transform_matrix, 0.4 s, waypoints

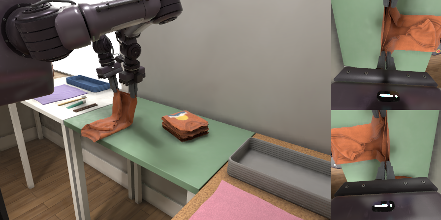R 508 -38 143, 18 14 -97, 98 -1 18, 4. L 507 83 142, 17 -14 -98, -98 0 -17, 3. Base. Camera -192 -777 482, 72 58 -38, 63 -78 2
right matrix: -0.015 0.984 0.176 0.508 0.990 -0.010 0.138 -0.038 0.137 0.176 -0.975 0.143; gripper: 0.004
left matrix: -0.025 -0.985 0.171 0.507 -0.990 0.001 -0.139 0.083 0.137 -0.173 -0.975 0.142; gripper: 0.003
base: 0.000 0.000 0.000

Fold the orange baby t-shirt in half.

right matrix: -0.036 0.964 0.263 0.443 0.988 -0.005 0.154 -0.038 0.150 0.266 -0.952 0.153; gripper: 0.001
left matrix: -0.046 -0.965 0.257 0.443 -0.988 0.006 -0.154 0.083 0.147 -0.261 -0.954 0.152; gripper: 0.002
